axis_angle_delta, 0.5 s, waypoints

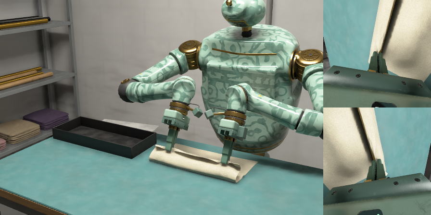R 520 -102 48, 49 0 -87, 87 0 49, 2. L 519 100 49, 48 0 -88, -88 1 -48, 2. Camera 1604 558 604, -80 -51 -31, -53 85 -2

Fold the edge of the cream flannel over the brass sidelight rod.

right position: -1.8 0.0 -1.7; rotation: 0.01 -1.00 0.00 13.0; gripper: 0.0
left position: -1.7 0.0 -1.5; rotation: 0.00 -1.00 0.02 13.0; gripper: 0.0
